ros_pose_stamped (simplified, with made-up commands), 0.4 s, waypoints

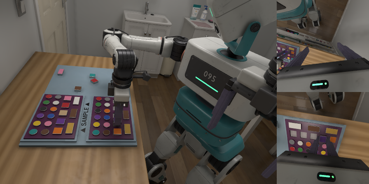R 403 -151 49, 0 0 -100, 46 89 0, 29. L 320 220 264, 0 0 -100, 0 100 0, 128. Base. Camera 690 287 562, -53 -62 -58, -82 55 15
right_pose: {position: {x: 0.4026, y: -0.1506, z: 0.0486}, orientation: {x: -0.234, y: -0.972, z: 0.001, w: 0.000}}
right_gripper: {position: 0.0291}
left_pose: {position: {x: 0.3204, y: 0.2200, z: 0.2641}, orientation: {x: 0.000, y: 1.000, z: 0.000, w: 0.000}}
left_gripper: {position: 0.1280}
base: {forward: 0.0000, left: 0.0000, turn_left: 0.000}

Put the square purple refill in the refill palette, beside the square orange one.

right_pose: {position: {x: 0.4035, y: -0.1497, z: 0.0440}, orientation: {x: -0.232, y: -0.973, z: 0.000, w: 0.000}}
right_gripper: {position: 0.0211}
left_pose: {position: {x: 0.3205, y: 0.2199, z: 0.2639}, orientation: {x: 0.000, y: 1.000, z: 0.000, w: 0.000}}
base: {forward: 0.0000, left: -0.0001, turn_left: 0.000}
